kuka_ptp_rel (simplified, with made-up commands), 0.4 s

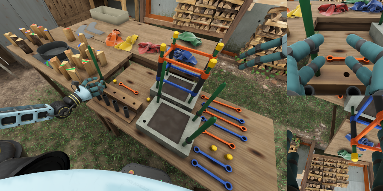R joints 133 69 -102 116 -88 91 135, 479 -297 426, 50 -7 -87, 2 100 -7, 112, tips 19 -66 131, 19 66 131, -19 66 131, -19 -66 131. L joints 65 92 -110 113 -97 -36 -100, 495 349 183, 93 -35 -10, -35 -93 0, 29, tips 18 23 131, 19 -23 131, -19 -23 131, -19 23 131. Torso joints 649. Base. Camera 125 16 631, 59 12 -80, 20 -98 0

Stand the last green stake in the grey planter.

L: PTP_REL {A1 -0.20, A2 -0.35, A3 1.13, A4 -2.59, A5 2.72, A6 -0.15, A7 -0.22}
L: GRIP(29.7)
